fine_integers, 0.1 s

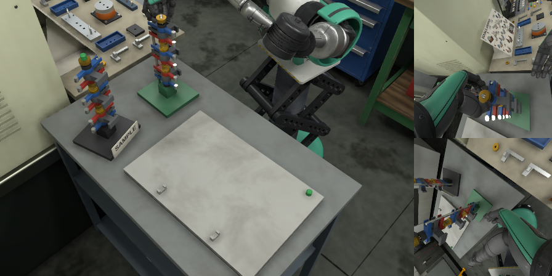R 404 -236 247, -2 99 -17, 40 -15 -90, 96, tips 15 -12 123, 21 106 124, 4 106 125, -13 107 122, -28 104 102. L 497 -91 338, 0 1 -100, -80 59 0, 26, tips 16 -27 124, 24 -68 125, 5 -67 125, -10 -41 57, -21 -40 52. Base. Camera 918 925 1079, -31 -55 -77, -86 50 -1
40441,-23575,24655,-17071,-3727,-2874,9600,1504,-1198,12309,2109,10566,12423,396,10621,12530,-1253,10672,12161,-2816,10439,10221,49672,-9095,33806,-14127,27991,92,2551,1600,-2695,12402,2409,-6752,12513,531,-6740,12513,-1006,-4064,5745,-2134,-4017,5215,0,0,0

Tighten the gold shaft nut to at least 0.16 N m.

40367,-23555,24702,-17070,-3739,-2881,9600,1493,-1193,12310,2112,10562,12425,393,10616,12531,-1256,10666,12164,-2816,10434,10224,49792,-8929,33721,-7215,30557,5,1074,1682,-4441,11900,2267,-5670,12221,545,-5613,12123,-1037,-4093,5711,-2088,-4017,5203,2,8,7
